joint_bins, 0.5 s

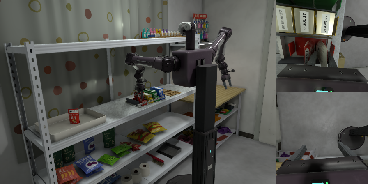R joints 9 137 -75 119 -38 14 78, 72 -592 125, -29 -9 -95, -20 98 -4, 110. L joints 99 29 -117 87 -70 14 61, 507 161 82, -9 -1 -100, -99 -8 9, 32. Torso joints 934. Base. Camera -1035 1256 633, 80 -55 -26, -58 -82 -5

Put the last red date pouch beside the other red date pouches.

128 129 128 129 128 128 128 255 138 162 126 148 129 129 100 74 128 128 128 128
